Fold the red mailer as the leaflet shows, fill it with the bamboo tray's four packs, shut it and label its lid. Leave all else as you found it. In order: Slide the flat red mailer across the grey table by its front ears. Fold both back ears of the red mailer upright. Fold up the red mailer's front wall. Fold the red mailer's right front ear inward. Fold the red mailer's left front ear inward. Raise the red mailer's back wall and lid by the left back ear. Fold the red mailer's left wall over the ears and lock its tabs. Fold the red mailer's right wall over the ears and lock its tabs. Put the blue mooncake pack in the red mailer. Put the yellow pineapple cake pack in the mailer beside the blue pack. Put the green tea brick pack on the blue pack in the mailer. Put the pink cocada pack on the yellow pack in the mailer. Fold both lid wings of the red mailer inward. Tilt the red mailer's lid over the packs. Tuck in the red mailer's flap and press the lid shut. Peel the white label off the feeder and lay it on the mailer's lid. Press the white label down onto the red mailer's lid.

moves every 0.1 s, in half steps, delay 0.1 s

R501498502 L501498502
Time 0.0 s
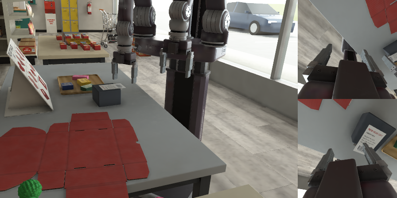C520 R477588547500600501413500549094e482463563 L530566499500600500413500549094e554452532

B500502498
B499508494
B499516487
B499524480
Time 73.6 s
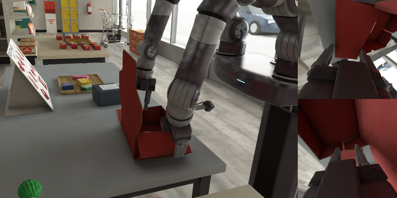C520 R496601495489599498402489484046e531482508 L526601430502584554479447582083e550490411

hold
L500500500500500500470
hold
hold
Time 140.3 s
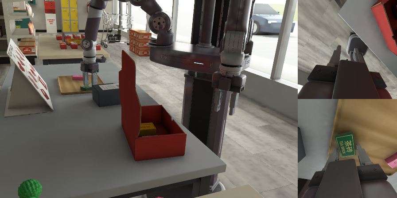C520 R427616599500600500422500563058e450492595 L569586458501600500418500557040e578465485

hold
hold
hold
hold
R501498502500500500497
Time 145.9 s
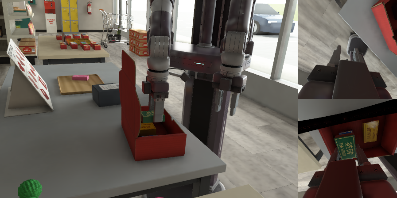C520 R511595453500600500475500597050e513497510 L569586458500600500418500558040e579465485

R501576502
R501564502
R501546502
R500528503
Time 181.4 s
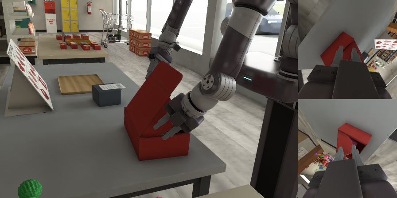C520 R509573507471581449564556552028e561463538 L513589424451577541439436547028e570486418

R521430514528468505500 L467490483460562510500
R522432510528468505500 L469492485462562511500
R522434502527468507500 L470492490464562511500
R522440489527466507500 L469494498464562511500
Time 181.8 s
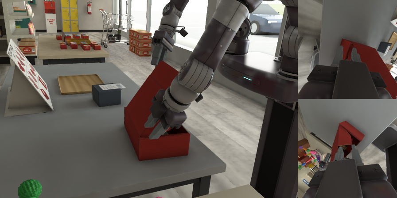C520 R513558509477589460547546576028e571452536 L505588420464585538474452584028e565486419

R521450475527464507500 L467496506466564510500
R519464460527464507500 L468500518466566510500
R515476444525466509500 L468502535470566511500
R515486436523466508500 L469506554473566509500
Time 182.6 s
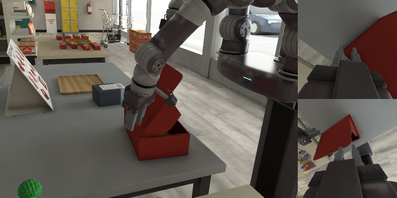C520 R519548488480597484499516599028e576448526 L492590436484595525566492574028e553493435

R513496429519470507500 L472512582480568507500
R513496437517472507500 L475510572481562507500
R511498451513478506500 L481508557484548504500
R508498471507486504500 L486504536491530504500
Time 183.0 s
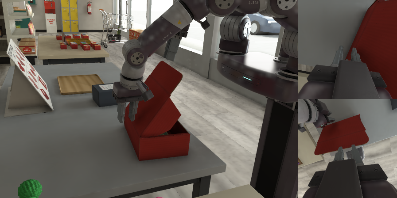C520 R521547474477597493478502598028e574450518 L485593452490598517593503536028e548498446

R504498486 L496500515
L501498504499502502500
hold
hold
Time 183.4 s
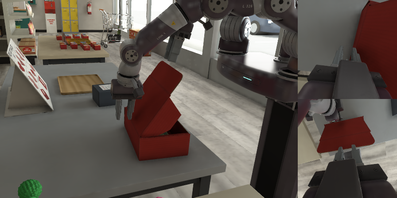C520 R521547472476597494474500597028e573450517 L484594455490598515596505527028e547499447

hold
R508516502500500500536 L502504499500500500472
R517536505501498498500 L502508499
R539552510502498492500 L501512498
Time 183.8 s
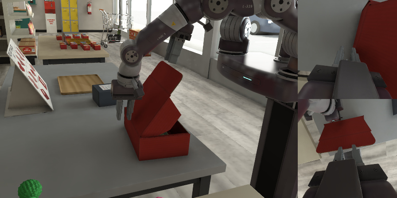C520 R523551472477597494474500596060e573451516 L484595455490598515596505527000e547500447

R558560515503500488500 L500512500
R566566517504500485500 L502512501
R562570516505500483500 L500510500
R554576514505500483500 L501510498
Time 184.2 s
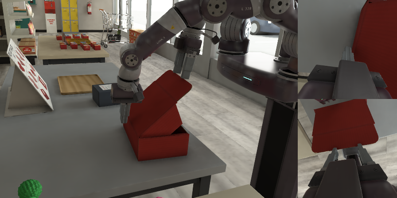C520 R535565475487599497474500596064e571454512 L484597455490598515596505527000e546502447

R548580513502500484500 L501512498
R543584511502500484500 L501512498
R535584509504500486500 L500512500
R525568507503500490500 L502510501
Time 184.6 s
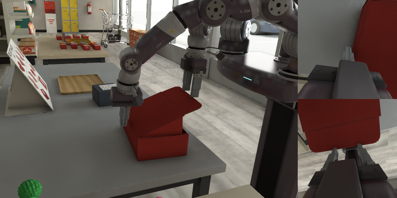C520 R543580478497600499474500596064e567459505 L484600455490598515596505527000e546503447

R515550504 L502510501
R510526503501500498500 L502506501
hold
hold
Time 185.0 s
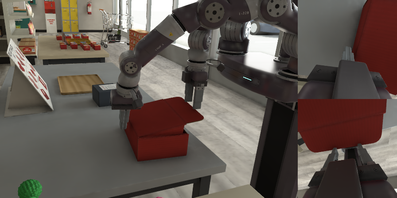C520 R546589478500600500474500596064e562467499 L484602455490598515596505527000e545505447

hold
hold
R502522501501500496500 L508500500
R502544501502500492500 L514502502502500501500
R502552501501500490500 L516502502
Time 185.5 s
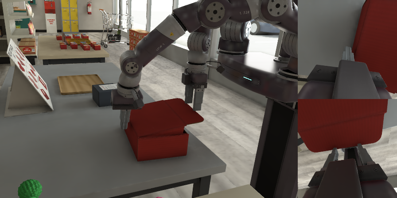C520 R546592478502600501474499596064e561468498 L485602455490598515596505527000e546505447

R502552501500498492500 L516502502
R504554501502498494500
R504556501502500494500 L506500502
R502558501
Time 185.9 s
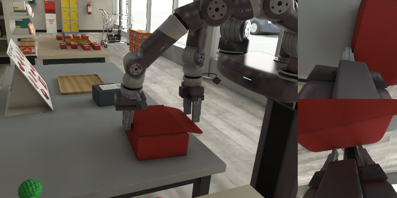C520 R546605478508600503473500596064e554480492 L487603455490598516596505527000e547503447

R498552499501500498500
R492516498499500502500 L500498500
R483474495497500505500
R469454492495500511500
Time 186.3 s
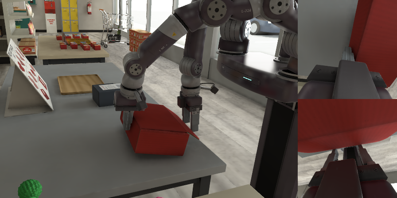C520 R545609479509600503473499596064e552484490 L486603455490598516596506527000e547503446

R458454487494502515500
R455454484494502515500
R455456484494500515500 L508500502501498498500
R452466485496500515500
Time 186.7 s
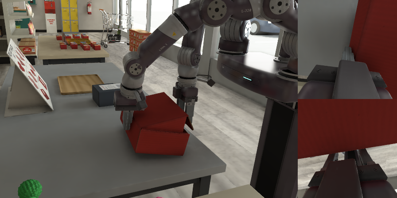C520 R537601476500600500473500596064e553477494 L487603455490598516596505527000e547503446

R452478485496502514500
R470492490
R488506497
R498512499
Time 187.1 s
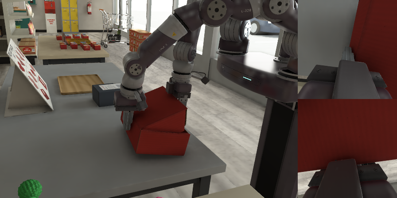C520 R530599474494600499473500596064e552477495 L487603455490598516596505528000e547503446

R500512500499500502500
hold
R500510500
hold
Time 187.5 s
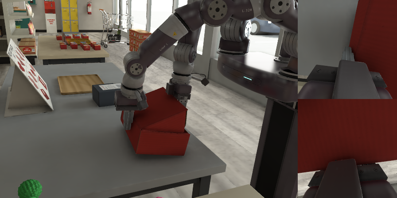C520 R530600474493600498473500596064e552478494 L487603455490598516596505528000e547504446

hold
R498510499 L500474494502500501500
R496510499 L498446485506500502500
R496510499 L503416472510498501500
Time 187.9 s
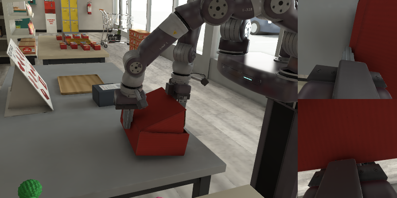C520 R529600474493600498473500596064e552478494 L486598453490598518596505528000e548500445

R500512500 L516400463514498502500
R502512501 L546404460516500500500
R500512500 L574420462517502498500
R498512499 L572440470516502496500
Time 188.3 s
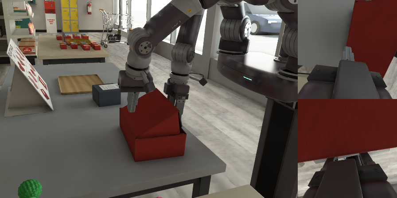C520 R528599473493600498473500596064e551478495 L495579446488595528596503529000e557484438

R498512499 L556458478511502497500
L530480487
hold
hold
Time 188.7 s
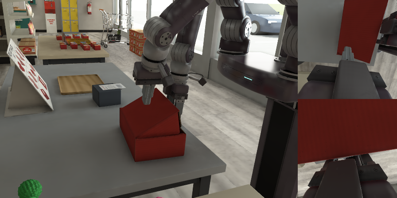C520 R527599473493600498473500596064e551478495 L503574443490594533596501528000e562479435

L500498500501500498500
hold
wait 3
L498500501
hold
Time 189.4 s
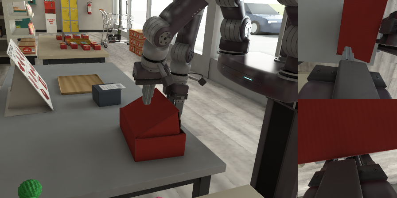C520 R527599473493600498473500596064e551478495 L503574443490594533596500528000e562479435

hold
hold
L520520503
L538542506
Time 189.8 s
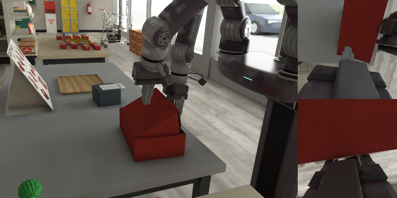C520 R527599473493600498473500596064e551478495 L504575443490594533596500528000e562479435

L542548507
L537544508
L530544506
R502510501 L523542506
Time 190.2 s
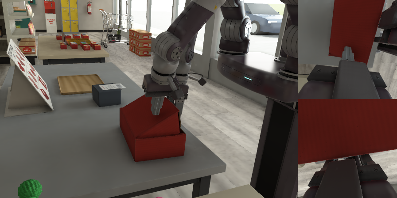C520 R527599473493600498473500596064e551478495 L512585445490594533596500528000e563482435

R504500501501498498500 L515530504
R508486502
R525476507500498492500 L502502501
R544468514501498488500 L503502503
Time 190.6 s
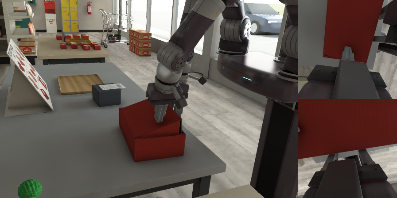C520 R529597473496600499472500596064e552476496 L513589445491594533596500528000e563483435

R555458519503500490500 L505508503
R557450519 L507514504
R538464512 L507522504
L507526504
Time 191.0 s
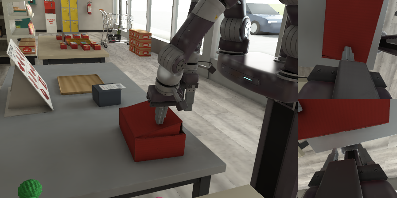C520 R539589476499600499472500596064e559468499 L514592445490594533596500528000e562485435

R503498503 L506524502
L504520501
L502514501
L501512502
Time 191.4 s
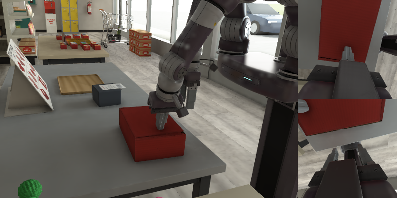C520 R539589477500600500472500596064e559468499 L515597445491594533596500528000e561488435

hold
hold
hold
R489494511498500499466 L502474501500498500530
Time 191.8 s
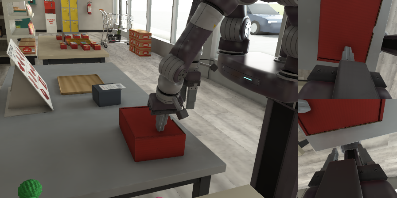C520 R539589477500600500472500596064e559468499 L515597445490594533596500528000e561488435

R475490522 L503450497499490498500
R460486535496500499500 L508444486498466491500
R449482542494500498500 L513454474498442483500
R442480547494500498500 L517466467499428479500
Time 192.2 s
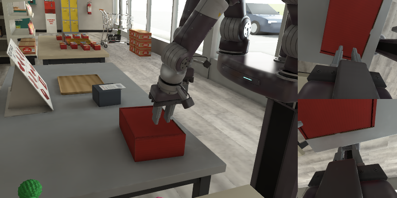C520 R531586483501600497472503596030e555466506 L516588442489595530587495550030e565480435

R442480549494500498500 L517474465497426479500
R442480549 L517476465497426479500
R444480547496500499500 L517476465497426479500
R442480547494500498500 L519476466497424479500
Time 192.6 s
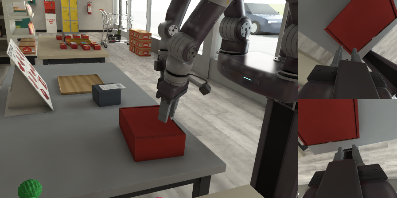C520 R519582492503600493472508596030e550465515 L520583435489597522547485587030e569474434

R442480549494500498500 L519476466497426479500
R442478549496500501500 L519476468497426481500
R444480545496500501500 L519478468497428481500
R457484538 L517480474498440483500
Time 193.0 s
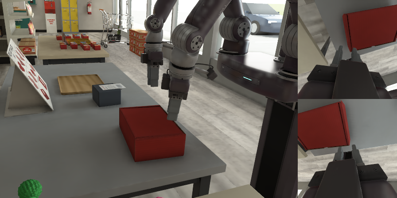C520 R506578502504599488472513595030e545465523 L523578428493599516493484598030e571469433

R468488527498500499500 L513486481497458487500
R484492514 L507492489498476493500
hold
hold
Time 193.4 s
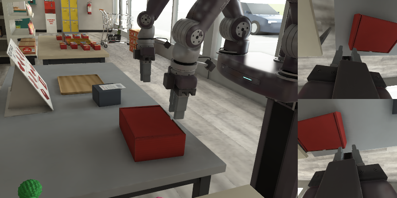C520 R502576506504599487472514595030e543466525 L525576425496599513472486595030e572468432

hold
hold
hold
R502500501 L504498501
hold
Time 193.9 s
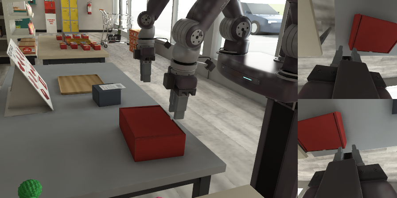C520 R502577506504599487472514595030e543466525 L525576425496599513472486595030e572468432

hold
hold
B500498500
B501491500
B501481501
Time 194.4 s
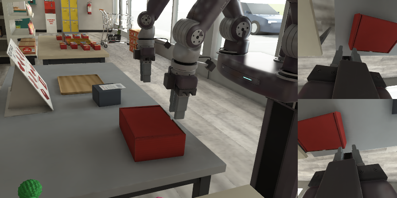C520 R502576506504599487472513595030e543466526 L525576426496599514472486595030e571468433

B502470501
B502461501
B503453502
L501498504 B503445502
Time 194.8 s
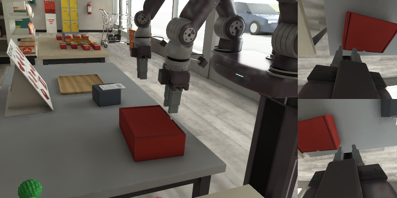C520 R496577521504599487472514595030e538466541 L520576441496599513472486595030e567468448

B504439502
B504435503
B505432503
B505430503
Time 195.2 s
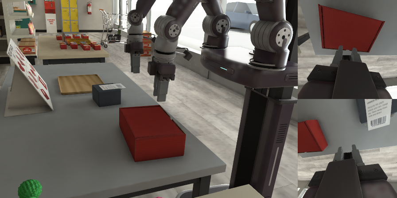C520 R488577546504599487471514595030e529466566 L512576466496599513471486595030e558468473

B505430502
B504432502
B504435502
B504439503
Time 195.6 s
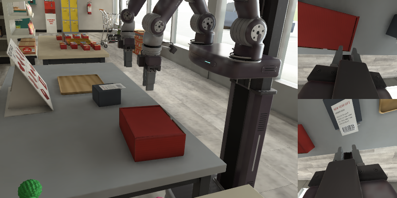C520 R478577573504599487470514594030e519466593 L502576493496599513470486595030e549468500

B503445502
B503452502
B503461501
B502470501
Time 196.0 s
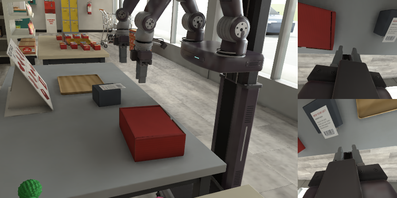C520 R471577592505599487470514594030e512466612 L496576512496599513470487594030e542468519

R504498495 B501480501
B500490501
hold
hold
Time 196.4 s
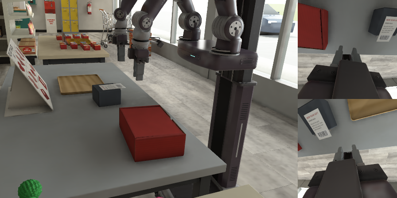C520 R469577596505599487469514594030e510466617 L494576517496599513470486594030e541468525

hold
hold
hold
hold
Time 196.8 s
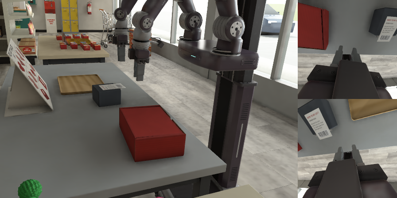C520 R469577596505599487469514594030e510466617 L494576516496599513470486594030e541468524

hold
hold
hold
R494502507501502502500
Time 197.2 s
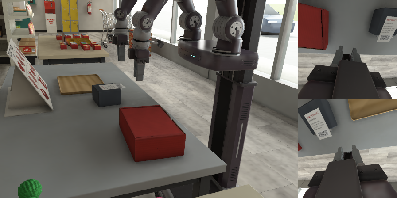C520 R469577596505599487469514594030e510466617 L494576516496599513470486594030e541468525

R480508519505506510500
R460514530511510518500
R441518539513512527500
R422518544511514534500
